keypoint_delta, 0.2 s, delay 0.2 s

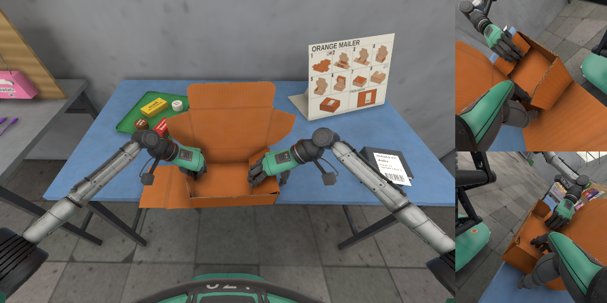R 130 538 310, -8 100 0, -100 -8 -5, 83, tips 15 1 126, 21 99 126, 4 100 125, -13 96 121, -28 97 106. L -109 559 352, 0 99 15, -100 0 2, 0, tips 15 -38 124, 20 -50 125, 5 -50 125, -12 -49 121, -27 -48 109. Base. Head 0 48. Camera 577, 0 77 63, 100 0 0

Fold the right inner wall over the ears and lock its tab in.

R497499502495499499504500500t500500499i500500500m499500500r500500500l500500500 L498514500499500497499501498t504469485i499514493m499506497r500504499l500501500 B500500500 E500500
